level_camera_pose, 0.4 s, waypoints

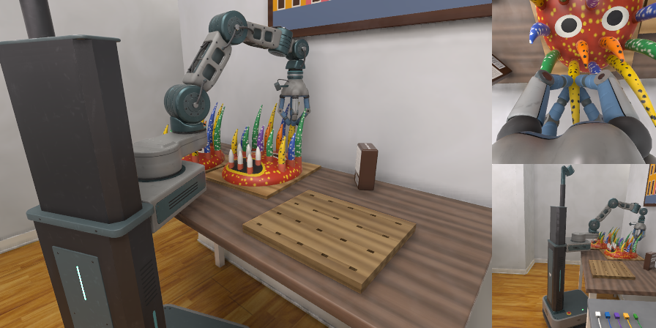R 178 213 1144, -3 100 -4, 6 4 100, 14, tips 0 -15 156, 16 0 157, 0 18 156, -17 0 157. Base. Camera 1203, -1 32 95, 100 3 0
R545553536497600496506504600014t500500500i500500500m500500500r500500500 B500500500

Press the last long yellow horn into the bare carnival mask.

R545557536497600496506504600000t500520489i469500479m500470480r531500478
